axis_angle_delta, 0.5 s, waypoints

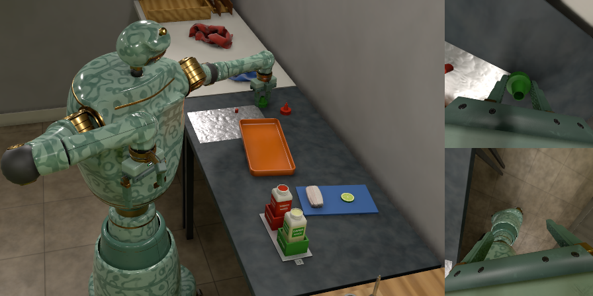R 333 -239 1126, 0 -1 -100, 0 -100 1, 110. L 45 768 855, 0 1 -100, 34 94 1, 46. Base. Camera 1154 -1000 2053, -49 66 -57, 79 62 4

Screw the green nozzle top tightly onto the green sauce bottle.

right position: 0.0 0.0 0.0
left position: 2.8 -3.2 5.5; rotation: -0.03 -0.03 -1.00 8.1; gripper: 4.1
